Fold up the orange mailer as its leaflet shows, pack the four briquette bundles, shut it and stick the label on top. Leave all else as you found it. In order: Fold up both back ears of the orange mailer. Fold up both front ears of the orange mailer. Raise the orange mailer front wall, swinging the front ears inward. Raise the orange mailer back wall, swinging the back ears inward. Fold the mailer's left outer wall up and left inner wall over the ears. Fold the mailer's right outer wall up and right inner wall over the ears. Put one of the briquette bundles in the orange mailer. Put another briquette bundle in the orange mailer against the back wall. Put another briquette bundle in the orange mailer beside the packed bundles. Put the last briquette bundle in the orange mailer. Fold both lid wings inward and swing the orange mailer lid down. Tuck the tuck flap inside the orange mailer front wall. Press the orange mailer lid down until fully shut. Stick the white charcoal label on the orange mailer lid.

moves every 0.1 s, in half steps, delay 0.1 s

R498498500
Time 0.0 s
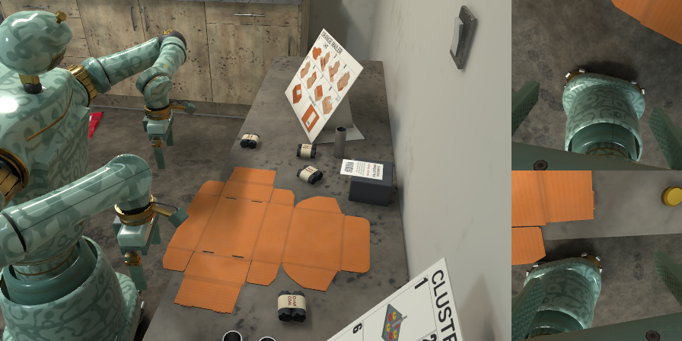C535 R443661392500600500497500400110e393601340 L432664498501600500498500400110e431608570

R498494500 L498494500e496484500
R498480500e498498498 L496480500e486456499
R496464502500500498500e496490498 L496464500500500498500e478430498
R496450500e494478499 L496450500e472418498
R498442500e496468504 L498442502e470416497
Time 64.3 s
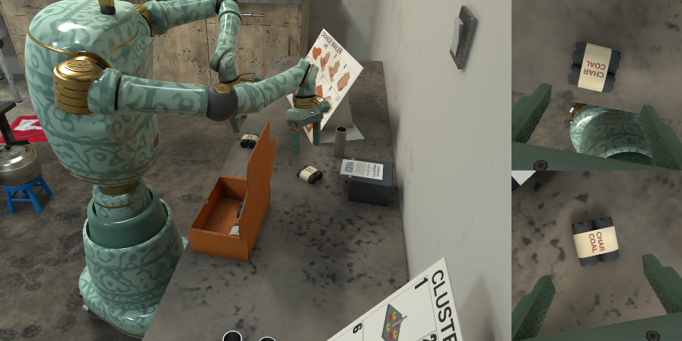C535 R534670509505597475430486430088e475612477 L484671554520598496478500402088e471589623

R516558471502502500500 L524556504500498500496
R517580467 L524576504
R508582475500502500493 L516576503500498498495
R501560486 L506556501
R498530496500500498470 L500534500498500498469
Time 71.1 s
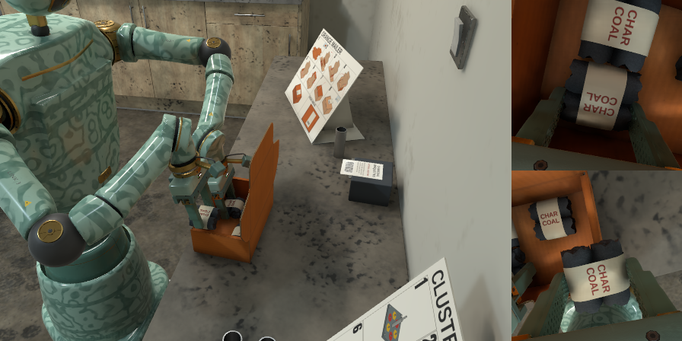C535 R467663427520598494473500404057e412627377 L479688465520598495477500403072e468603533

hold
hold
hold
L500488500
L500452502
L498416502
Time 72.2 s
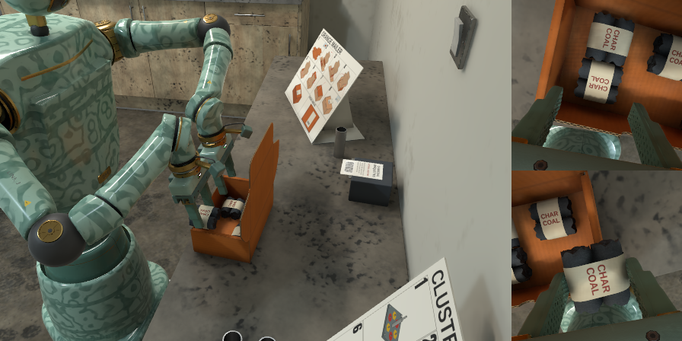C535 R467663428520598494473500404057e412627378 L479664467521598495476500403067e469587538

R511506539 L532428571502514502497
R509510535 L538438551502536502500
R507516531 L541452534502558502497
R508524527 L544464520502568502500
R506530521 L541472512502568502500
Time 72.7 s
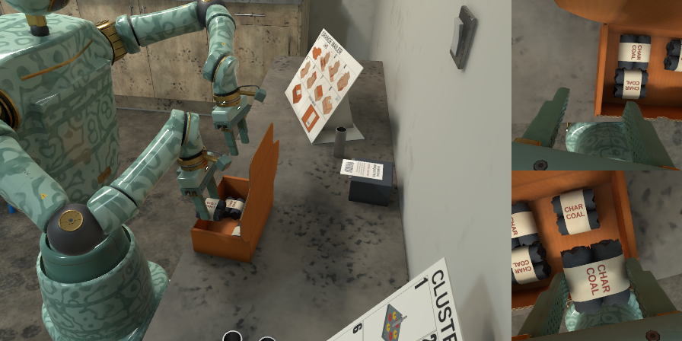C535 R470666437520598494472500404057e417629385 L488647482518598490453500412054e466581557

R503534512 L540476505502570500500
R499536506e489532513 L538476505500570500495
R500536502 L538474507500570502500
R500538502 L538474507500570502497
R500538502 L540474507500570500500
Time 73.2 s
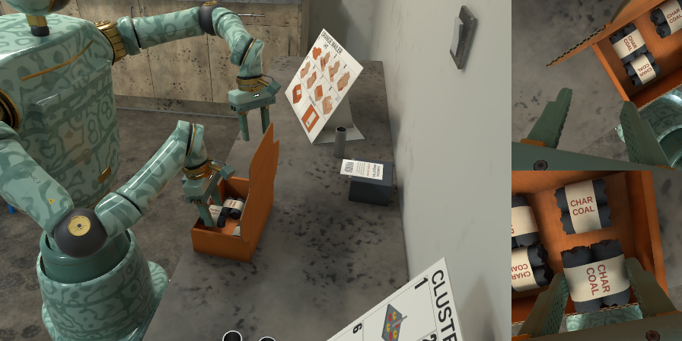C535 R471676441520598494473500404057e415637389 L500639485506598483408499461046e467587560

R500538500 L538476507500570500500
R500538500 L537476509502570500500
R500536500 L534478507502566500500
R502530498 L522484504500542500500
R502522498500500500515 L508492503500516500497
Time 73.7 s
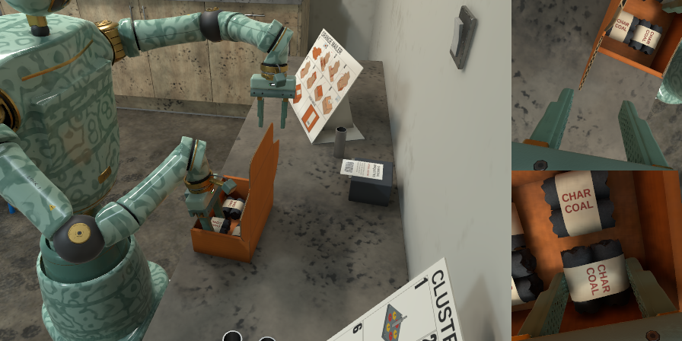C535 R471685441520598494473500404057e413641391 L509634487496598483401499516046e468589554

R502512500 L500498502
hold
R500500500
hold
hold
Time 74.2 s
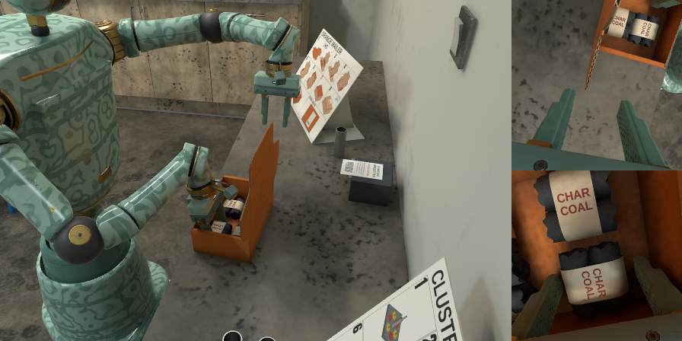C535 R471689440520598494473500404072e412642392 L510633487495598484403499523043e468589552

R498488500
R498452500
R498416500
R496396500
R495394494500502500493
R489400461e512436459
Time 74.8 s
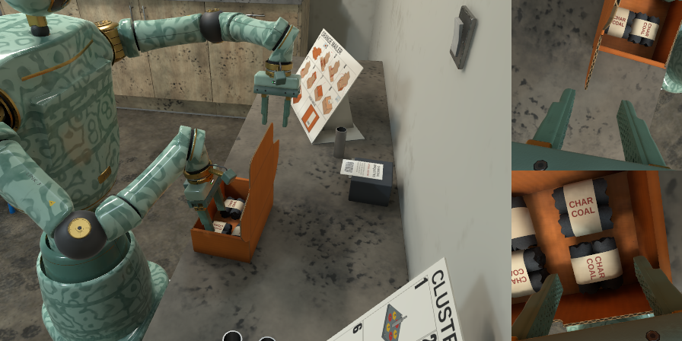C535 R471674440520598494473500404072e416635389 L510633487495598483403499523043e468589552

R484408426500496502493e487440439
R492414411500478502500e473452436
R505422416500458502496
R520438435500440502500
R530454454498428502497
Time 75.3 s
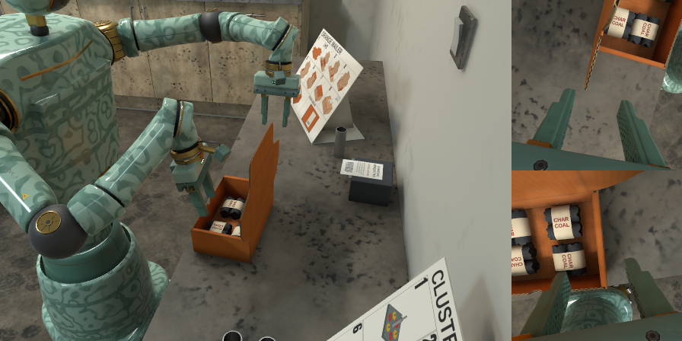C535 R470651424520598498487500401055e413621376 L510633487495598483403499523043e468589552

R533466467498424502500e505506508
R533470471498424500500
R532472473498424500500e515490511
R532470473498424500495e519476510
R532470475498424500500e521466510
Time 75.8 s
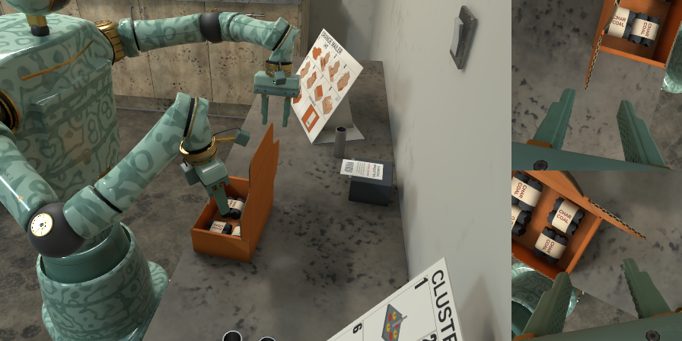C535 R479641414515598511557500418047e416619377 L510633487495598484403499523043e468589552

R530472472498424500497e523460510
R530472472498424500500e523450510
R528474474498430500500e523448512
R518480481498456500500e513464507
R505492492500482498500
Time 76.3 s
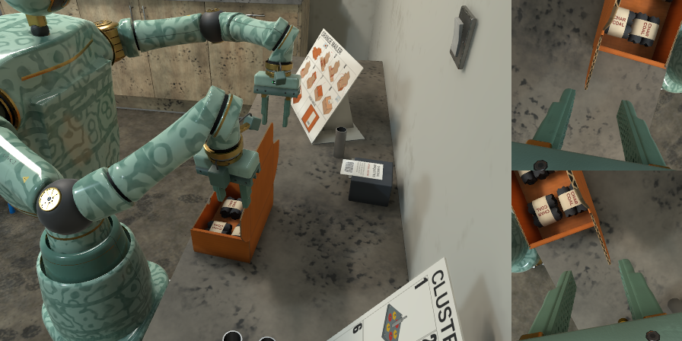C535 R487634407504598517595502469044e421607380 L510633487495598484403499523043e468589552

hold
hold
L513498493500504500500
R500502502 L523500488500508500500
R502524504500502500500 L515520485
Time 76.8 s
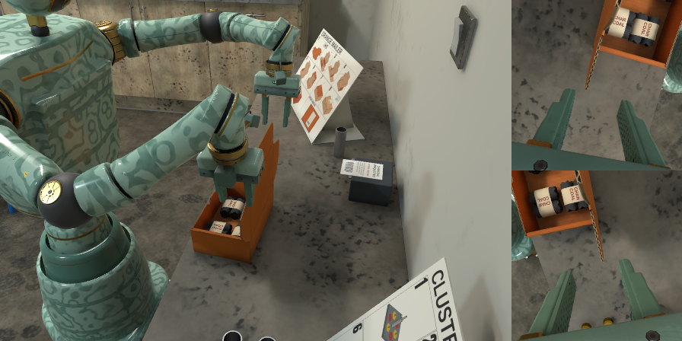C535 R487634406504598517596501472044e421608379 L512633486494598484403498525043e469589549

R503546506500504500497 L501540488500500500497
R503558510 L495552492500498500497
R505556508500504500500 L495552494500496498500
R505558508 L495552492
R503554508500504500460 L493548493500496500460
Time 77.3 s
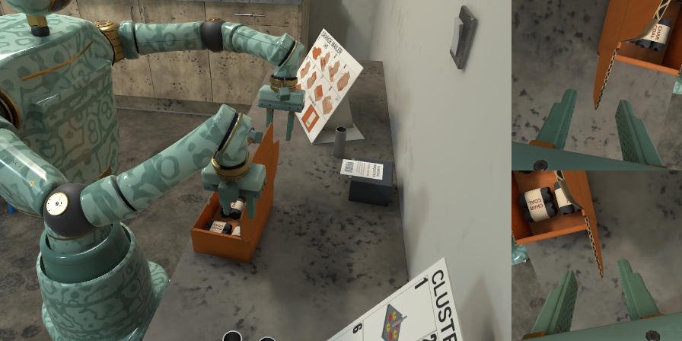C535 R488645408504598517595501470041e421615381 L512643483494599484403498525040e469594547

R501534506 L494530496
hold
hold
hold
hold
R498504502500504500500 L498504500500496500500
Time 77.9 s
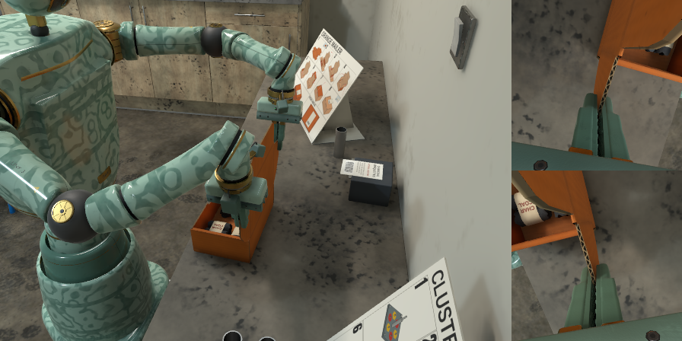C535 R489652409504598517595502468002e420619383 L512649482495599484403499524002e469598548

R490504505500524500500 L490504501500476500500e501490512
R481504510498548500500 L482504500500454500500
R477504516500566500500e476510476 L474504500500436502500
R474504520500574502500e480506478 L468504497502426502500
R476506526500580502500e486498481 L467504491502420502500
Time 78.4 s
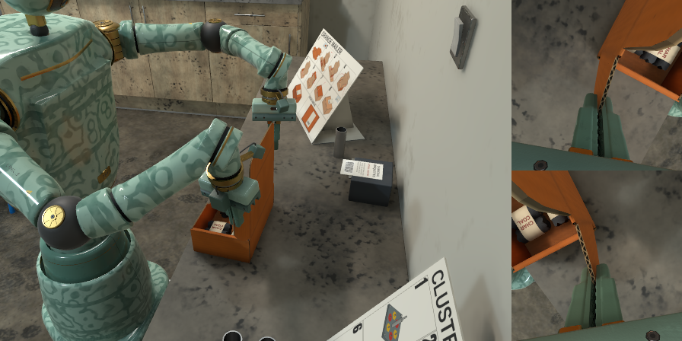C535 R485652411511598514577501436002e416621378 L508649483502599483401500490002e468594554

R480506528500582504500e493492487 L467504487502416502500
R483506531500582504500 L469504481502416502500
R487506533500582504500 L474502478502418502500
R493506534500582504500 L476504474502418502500
R497506534500582504500 L480502472502418502500
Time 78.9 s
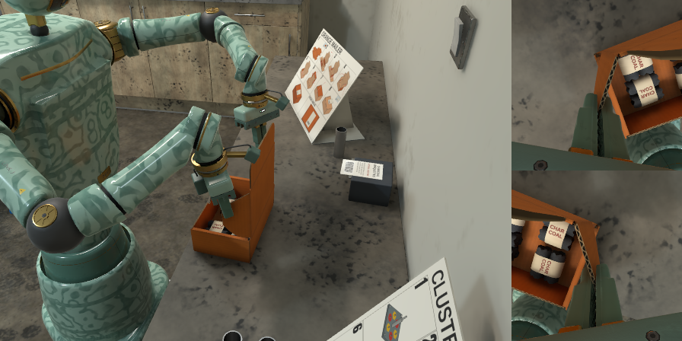C535 R481652418517599504522500402002e416617376 L500649479512599487428500431002e468588553

R501506530500576504500e526478522 L486504473502424500500
R504508524500564502500 L490504475502436500500
R501508516500542498500 L493504485500458498500
R495512510499522492500 L490508495497478492500
R481524506492510473500 L482520504492490471500
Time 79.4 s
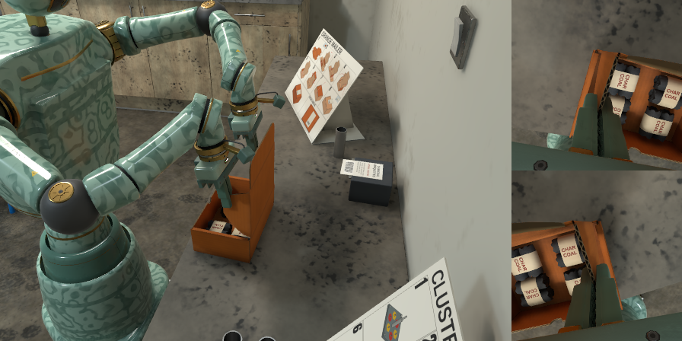C535 R481652425517598493464500407002e421611380 L497649473517598496479500402002e468581543

R467538507486504457500 L469532511488496453500
R461546509484502448500 L463540515486498447500
R465548507484502448500 L465542513486498449500
R471552506484502448500 L471544512486498449500
R474554504484502450500 L473546508486500449500e508568473
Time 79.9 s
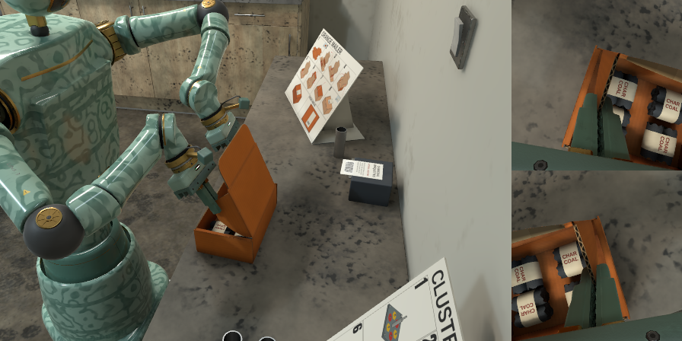C535 R474659428553583481462504408002e412622375 L490656475554583486482496402002e468581548

R478554502484502448500 L480546504486500447500e508608481
R480550502486502453522 L482542502486500451500e499630490
R486534501490502471500 L488526503491498469500e494590497
R494514499497502490500 L494508501495498488500
R498502500
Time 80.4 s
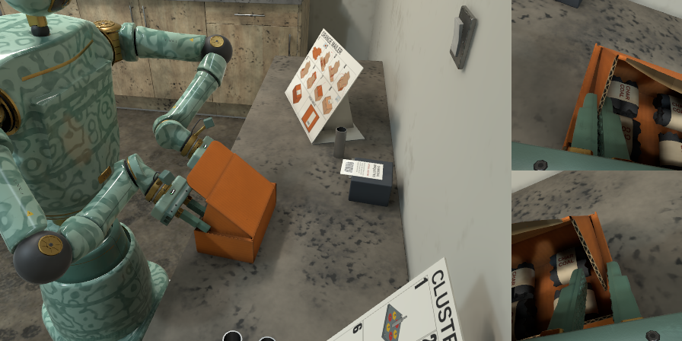C535 R469670429582550473464508407024e403636375 L485667476583551478479492402002e469605544

R496500502 L500500500500500498500
R488496503
R477488508
R461476513
R451470514
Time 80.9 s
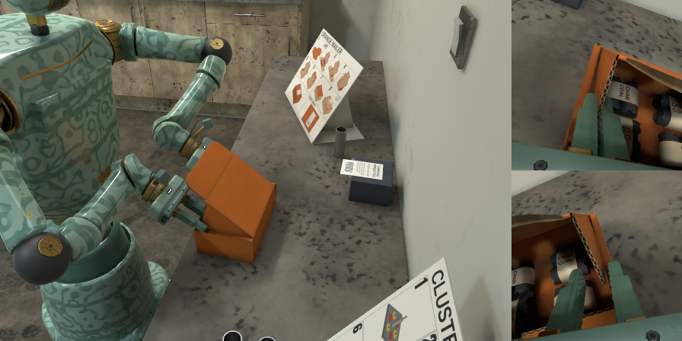C535 R467669430582550472464508407024e402638376 L484667476583551478479492402002e468606544

R453474504 L500498500
R465482485
R474486448
R483486412500500502497e453434420
R503472400501500510500e457406412
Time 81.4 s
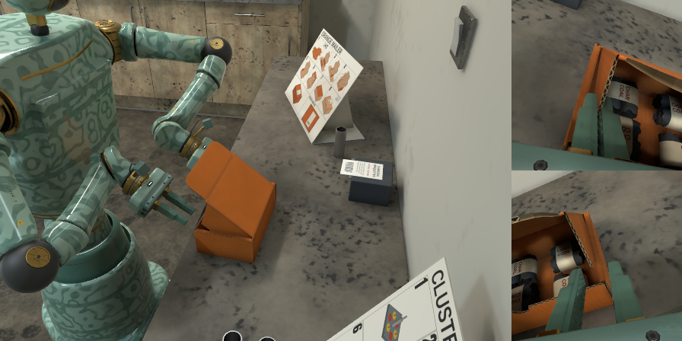C535 R457663424582550472464508407022e393635367 L484667476583551478479492402002e468606544

R519456413504498520492e470400429
R526438450509496539500e502404458
R519424486514494553494e534406483
R513414507515492561500
R511416517515490563495
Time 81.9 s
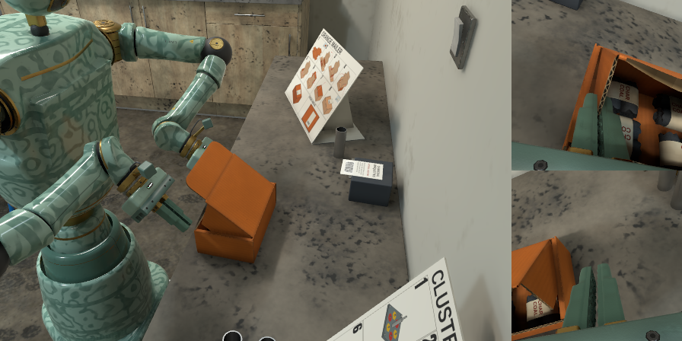C535 R461651409567570478465504407005e392615357 L484667476583551478479492402002e469606544

R515428541515492559500
R518448570514494553500
R520476596509496539500
R519498608506498527500
R518512614506500519500
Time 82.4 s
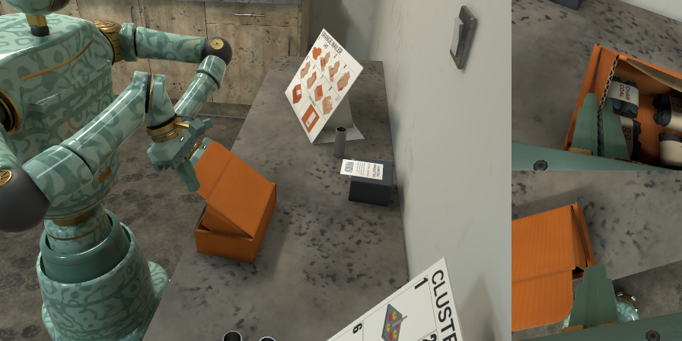C535 R466636423528596491470500405000e412595368 L484667476583551478479492402002e469606544

R519516610505500514500e567498586
R504526589503500510500e547512566
R487536563e525522538
R479534532
R481524514
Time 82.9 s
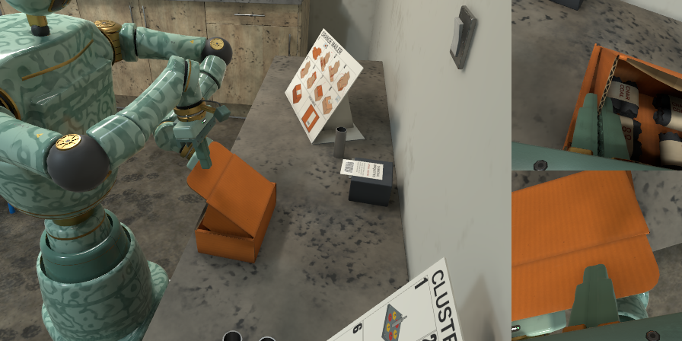C535 R468641447516599494470499405000e427594386 L485667476583551478480492402002e469606544

R488512503
hold
hold
hold
L500498500500500500522
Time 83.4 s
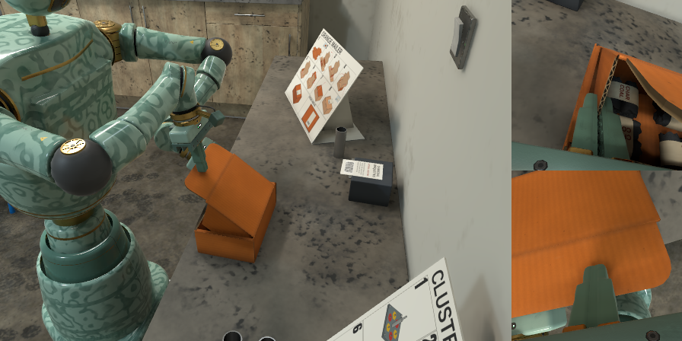C535 R465644449516598495470500405000e427596387 L484667476584550478479492402002e468606544

hold
hold
hold
L494496501
L482490504e497520514
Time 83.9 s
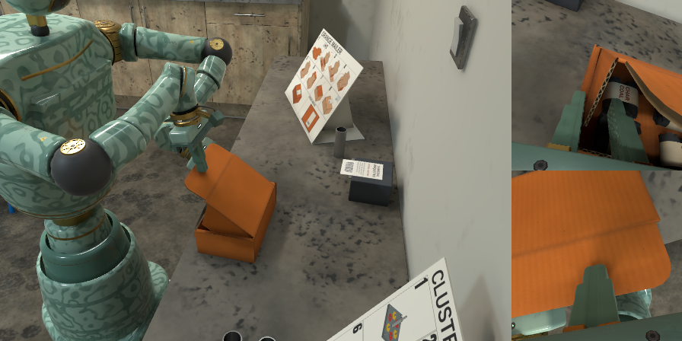C535 R465644449516598495470500405000e427596387 L485667476584550478479492402024e469606544

L467482507e492540525
L455474512e487556531
L454470516e483558535
L466476523e483552537
L488482545500500500500e478536564
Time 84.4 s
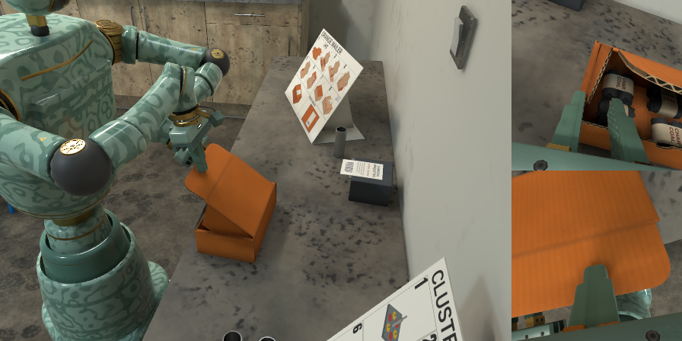C535 R465644449516598495470500405000e427596387 L475661480584550478479492402024e465618552

L513482583e472506612
L543486590505500512513
L570496552515504537500
R494508501500498500500 L586504503521506558521
R484524505500494500500 L591506472522506568500
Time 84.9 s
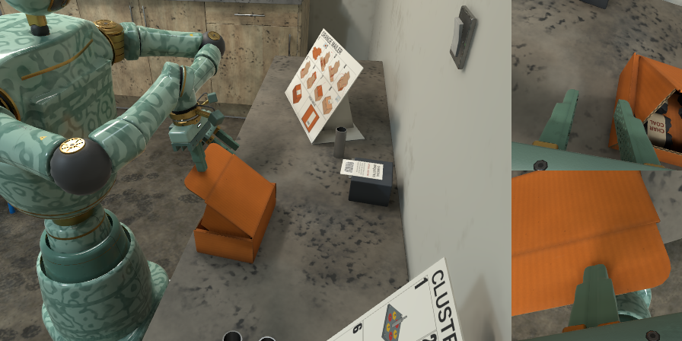C535 R465644449517598494470500405000e427596387 L485659494573565481479495402050e462610572

R475536508500494500500 L584506459522508570514
R473540510 L578502454522508568500
R475540508 L569502448519508562516
R477544506 L555508422512506545500
R480546504e494540497 L541518397508504529515
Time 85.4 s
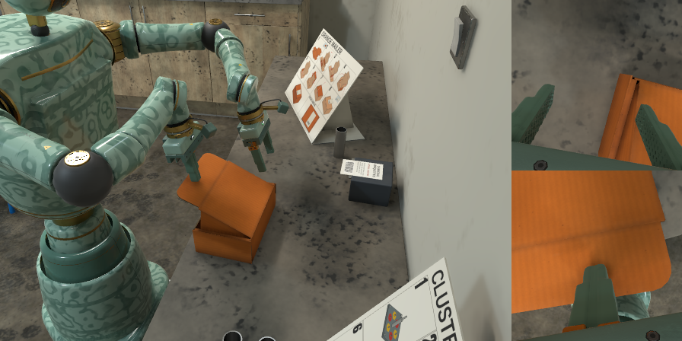C535 R460654451517598495473500404000e426602386 L506660482524597493474500403083e468597557

R482548504 L526528382505502514500
R484548503 L516538381503500506503
R486550503 L499562394
R488546503 L483578414
R492528501 L476562456
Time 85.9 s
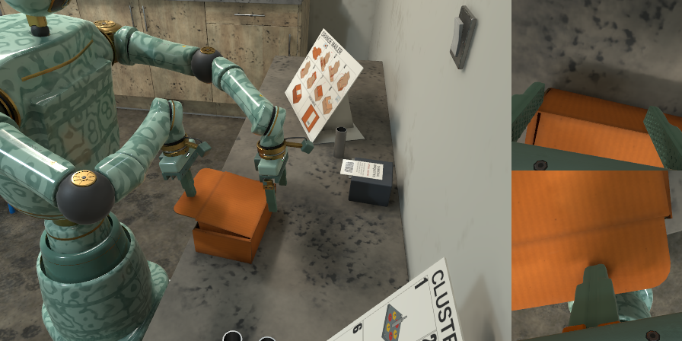C535 R455668452517598495473500404000e425613386 L510673452512599496473499404100e463607513

R498514502 L479532490
R500522502
R500540502 L496504504
R500546500 L498502500
R500546498e486542503
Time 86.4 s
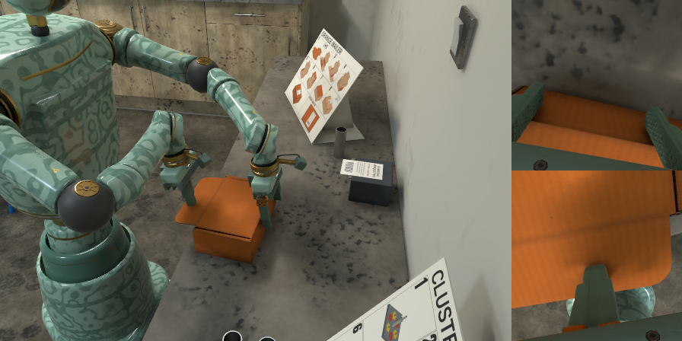C535 R455675452517598495473500404000e423618387 L508677450514599496473500404100e462609512

R500556498
R502562498
R508556497500500500500
R510534497
R508498497
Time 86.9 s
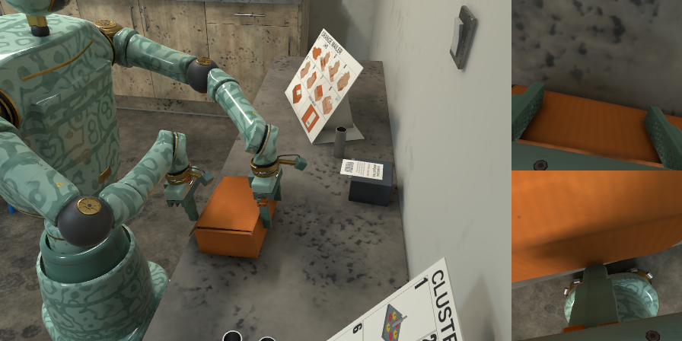C535 R455687452516599495473500404000e420627388 L508677450514599496474500404100e462610512

R506468497
R510448497
R512444497
R518446496
R525450494
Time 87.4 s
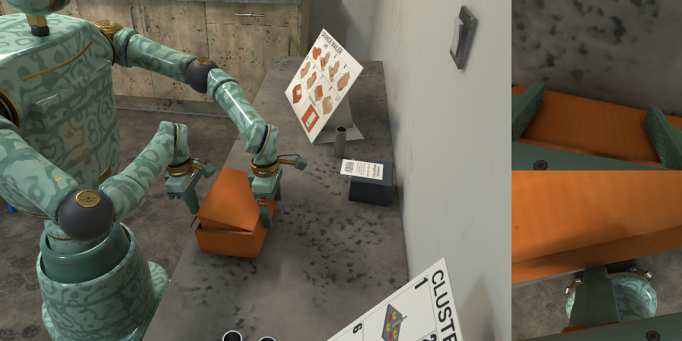C535 R458677452516599495473500404000e423621387 L508677450514599496474500403101e462610512

R529460492
R531474491
R535486489
R533494491
R523506494
